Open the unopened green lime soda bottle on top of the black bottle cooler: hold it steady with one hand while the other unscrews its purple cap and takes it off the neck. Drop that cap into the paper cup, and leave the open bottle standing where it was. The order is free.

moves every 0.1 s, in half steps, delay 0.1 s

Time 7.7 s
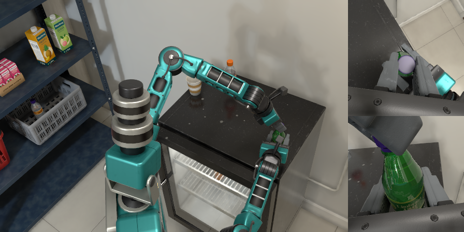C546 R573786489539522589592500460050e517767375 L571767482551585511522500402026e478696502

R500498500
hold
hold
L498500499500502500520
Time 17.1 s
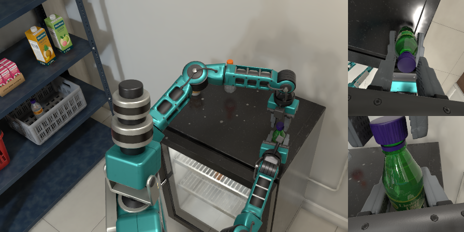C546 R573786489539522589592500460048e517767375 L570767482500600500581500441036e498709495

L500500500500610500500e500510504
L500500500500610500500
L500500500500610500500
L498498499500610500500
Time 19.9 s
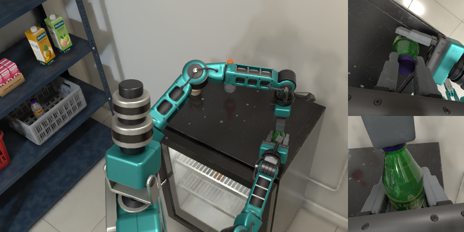C546 R573786489539522590592499461049e517767375 L570766482501600501482501402026e497705493

L497500496497392501500e502504501
L497500496497392501500e499504502
L497500496497390501500e500500500
L497500496499390502500e500500500
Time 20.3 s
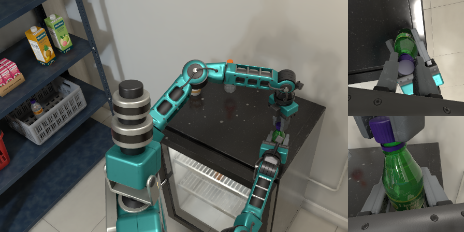C546 R573786489539522590592499461049e517768375 L570766483500600500561500421026e497705492

L497500496500392500500e499500502
L497500496498390499500e501502503
L497500496498390499500e499502502
L500500496498390499500e500500500
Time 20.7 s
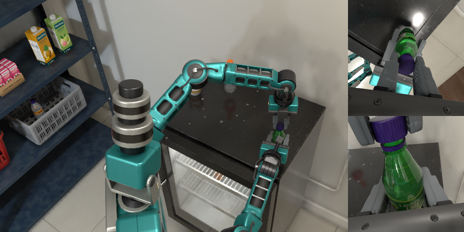C546 R573786489539522590592499460048e517767375 L570766483500600501600500492026e497705492

L500500496498398499510e500500500
L499500497498430499500
L499500497500464500500
L499498497500486500500
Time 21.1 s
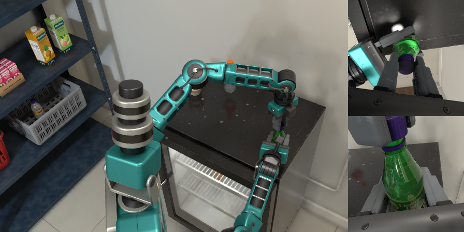C546 R573786488539522590592500460048e517767375 L570766482500600500581500559027e497704492

L500498500
hold
hold
hold
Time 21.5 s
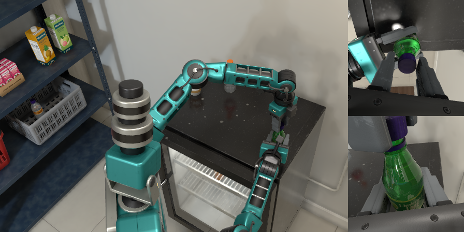C546 R573786489539523589592500460048e517767375 L570766482500600500577500564036e497704492

hold
L500500500500546500500e501510507
L500500500500594500500
L500500500500608500500
L500500500500610500500e501514507
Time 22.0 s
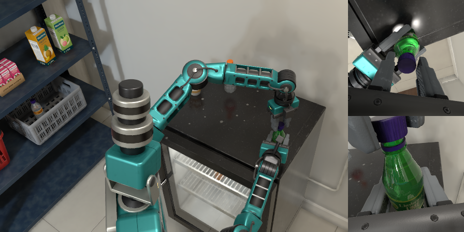C546 R573786489539523589592500460048e517767375 L570766482500600500597500524036e497706493

L498500499500610500500
L499500502500608500500
L500498500500608500500e501512507
L500500500500610500500
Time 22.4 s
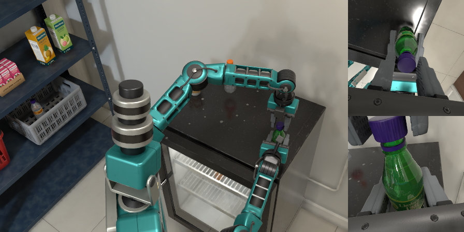C546 R573786489539523589592500460048e517767375 L570766482500600500583500445036e497708494

L500502500500610500500
L500500500500610500500e503510504
L500498500500610500500
L500500500500610500500
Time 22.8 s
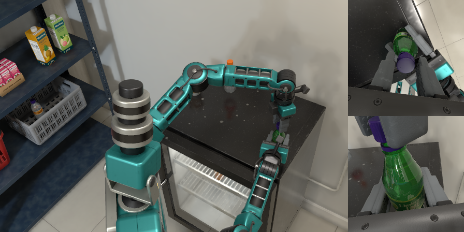C546 R573786489539523589592500460048e517767375 L570766482500600500514500401036e498710496

L499500497500610500500
L499500497500610500500
L500500500500608500500
L499500502500608500500
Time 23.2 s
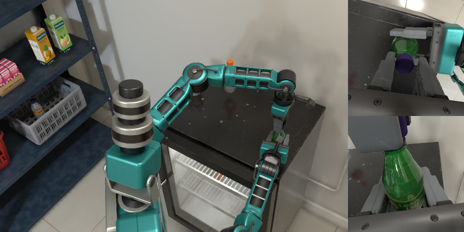C546 R573786489539523589592500460048e517767375 L570766482500600500436500423036e498711496

L500500500500610500500e499494497
L500500500500610500500
L500498500500610500500
L498500499500610500495
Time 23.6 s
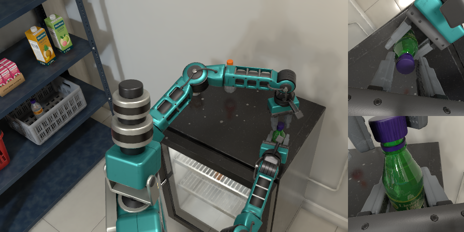C546 R573786489539522589592500460048e517767375 L570766482500600500400500496036e498711496

L500500500500608500500
L500498500500600500479
L500498500500560500500
L500500500500512500500
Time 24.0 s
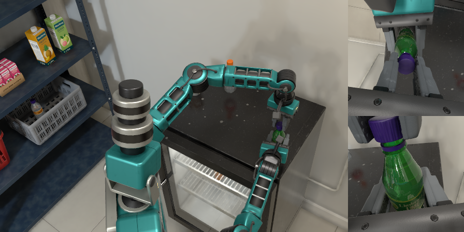C546 R573786489539522589592500460048e517767375 L570766482500600500424500565026e498711496

L500500500500472500500
L500498500500444500500
L498498499500418500500
L498498499500398500500
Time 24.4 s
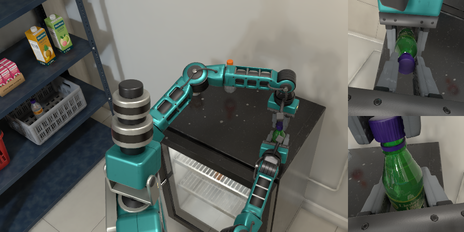C546 R573786489539523589592500460048e517767375 L570766482500600500409500542026e498711496

L498500499500392500500
L500500500500390500500e500494496
L498498499500390500500
L498498499500390500500
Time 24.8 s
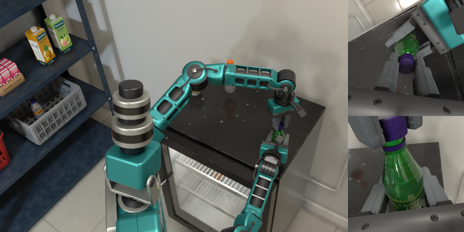C546 R573786489539523589592500461049e517767375 L570766482501600500407500462026e497708495

L498498499499392502500
L498500499499390502500e504492493
L498500499500390500500
L497498498499390502500e500494496
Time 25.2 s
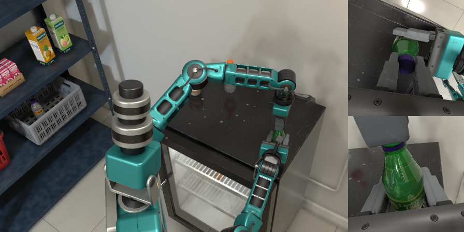C546 R573786489539523589592499461049e517767375 L570766482501600500466500406026e497706493

L497498498499390502500e501500498
L499500497499392502500
L497500496499392502500e501500498
L497498496499390502500e499504502
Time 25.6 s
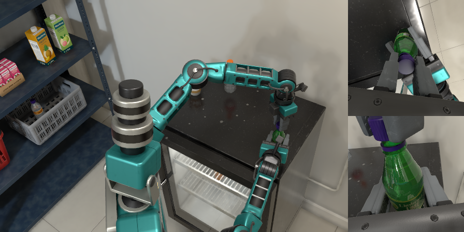C546 R573786489539522589592500460049e517767375 L570766482500600501546500411026e497704492

L497500498497390501500e498502503
L497500498498390499500e501502503
L497498496498390499500e499500502
L497498496497390501500e500500500
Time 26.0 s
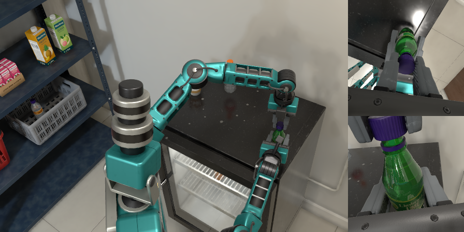C546 R573786489539522589592499460049e517767375 L570766482501600501597500475026e497704492

L499498497497392501500e503502499
L499500497497396501500e500502500
L499498497500420500500
L498494499500448500500e500500500
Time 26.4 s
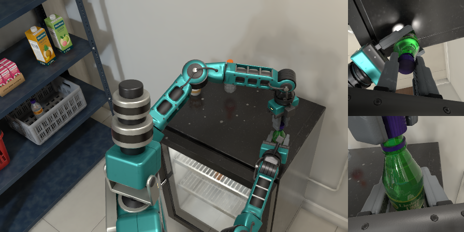C546 R573786489539522589592500460048e517767375 L570766482500600500586500551026e497705492

L499490497500466500500
L500492500500474500500
L500494500500486500500
hold
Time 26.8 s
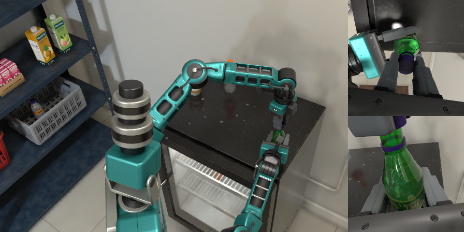C546 R573786489539522589592500460048e517767375 L570764482500600500571500571026e497704492

hold
L500500500500500500500
L500498500
L500486500e500504504
L495476504e493500508
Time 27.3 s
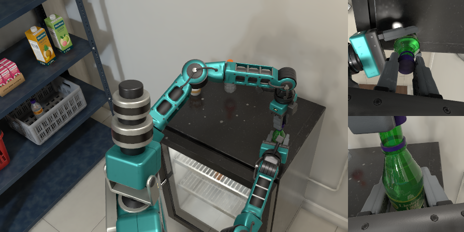C546 R573786489539523589592500460048e517767375 L570764482500600500570500571026e497704492

L477478528508500498500e474490522
L457486556516500495500
L441494577517500494500
R500500500500500500510 L434502585515502494500
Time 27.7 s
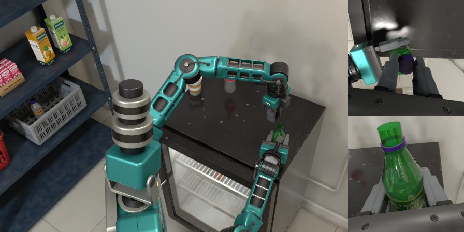C546 R573786489539522589592500460048e517767375 L564760491503600508570493571026e492702497

L432506588514502496500e423510555
L434508589513500498500
R500500500500500500494 L434510589510500499500
R500500500500500500492 L435512587508500498500
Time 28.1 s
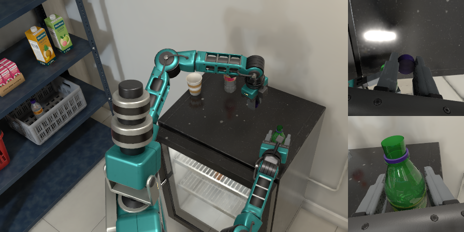C546 R573786489539522590592500460058e517767375 L549761510506598517570483569026e475703509

L433514586508500498500
L435516587507500499500e429548536
L435516587507500499500
L437518588507500499500
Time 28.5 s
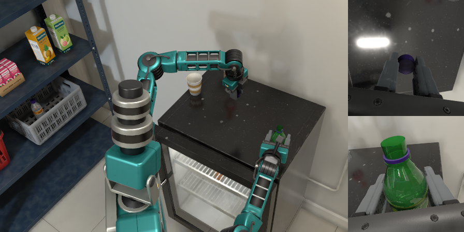C546 R573786489539522590592500461057e517767375 L534764529508597522570479568026e458711517

L437518588505502498500
L437518588504500500500
L435522587504500500500
L435522587506500501500
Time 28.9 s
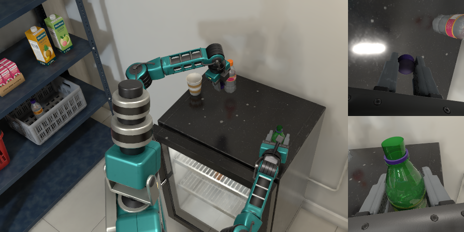C546 R573785489538522590592500461052e517767375 L520768548510596526570475567026e444725522

L438524587504500500500
L438524587504500500500
L436528586504500500500e476550493
L439530585e483538493
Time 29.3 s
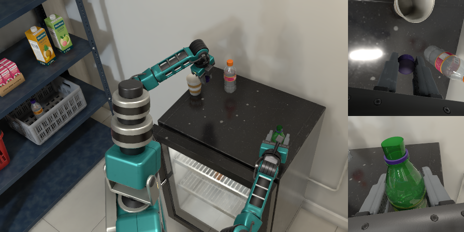C546 R573785489538522590592500461052e517767375 L506774567510595528571473565026e437742522

L445530574504500500500e487528495
L454530561
L467524543
L483516527
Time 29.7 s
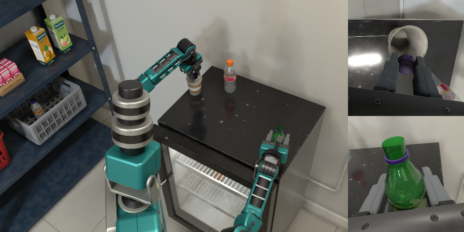C546 R573785489539522590592500460052e517767375 L494781582510595530571472565026e434749521

L490510513
hold
hold
hold
